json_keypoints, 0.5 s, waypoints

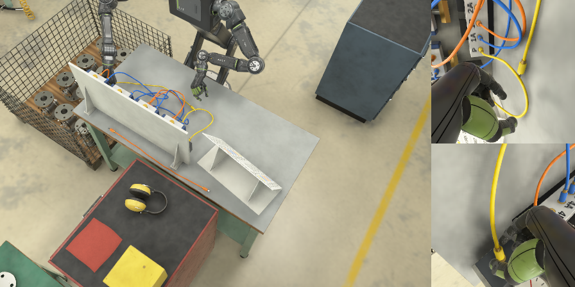R 645 -227 860, 74 -34 -58, 1 86 -50, 14, tips 15 26 124, 15 67 125, 7 43 74, -10 40 66, -22 39 60. L 378 283 865, 24 70 -67, -95 32 0, 17, tips 15 -24 124, 15 -70 125, 6 -44 74, -10 -40 66, -21 -39 59. Base. Camera 1389 955 2550, -42 -24 -88, -54 84 3
{"right": {"points": [556.0, -185.6, 929.5, 644.6, -241.3, 868.4, 644.8, -212.0, 851.4], "thumb": [15.1, 26.3, 124.1], "index": [15.3, 66.8, 125.2], "middle": [6.6, 43.4, 73.9], "ring": [-9.9, 40.2, 66.1], "little": [-21.7, 39.2, 59.8]}, "left": {"points": [349.3, 198.8, 946.3, 360.0, 288.7, 865.3, 395.4, 276.8, 865.4], "thumb": [15.2, -24.2, 124.2], "index": [15.1, -69.6, 125.2], "middle": [6.5, -43.5, 73.8], "ring": [-10.2, -40.4, 66.0], "little": [-21.1, -39.0, 59.4]}, "base": [0.0, 0.0, 0.000]}

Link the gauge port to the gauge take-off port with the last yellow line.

{"right": {"points": [556.3, -186.2, 929.3, 644.8, -237.6, 865.6, 644.9, -216.8, 853.5], "thumb": [15.2, 32.9, 124.1], "index": [15.4, 59.2, 125.3], "middle": [5.7, 43.2, 73.3], "little": [-21.1, 38.9, 59.0]}, "left": {"points": [349.1, 199.0, 946.3, 360.0, 288.9, 865.3, 395.4, 276.9, 865.4], "thumb": [15.2, -23.9, 124.2], "index": [14.9, -69.8, 125.1], "middle": [6.4, -43.7, 73.6], "ring": [-10.2, -40.6, 65.5], "little": [-20.8, -38.9, 59.4]}, "base": [-0.1, 0.0, -0.001]}
